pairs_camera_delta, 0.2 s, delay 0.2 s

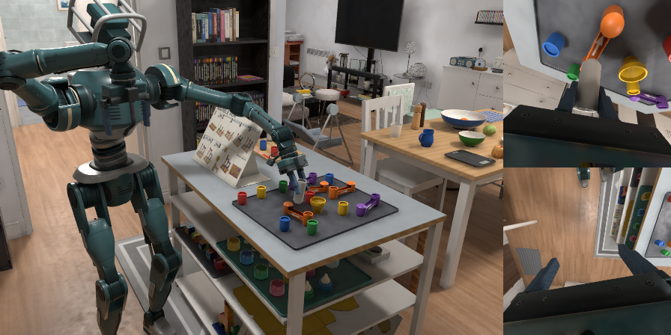R -346 -116 1206, -1 93 38, 69 -27 67, 110. L 180 78 1538, 34 94 -7, 70 -20 68, 35. Base. Camera 779, 1 -93 -38

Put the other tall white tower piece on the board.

R: position x=+0 y=+0 z=+0 | L: position x=+28 y=-44 z=+113 rotation rx=+3.5 ry=-16.0 rz=-0.8 grip=-11 | base forward=+0 left=+0 turn_left=+0.0
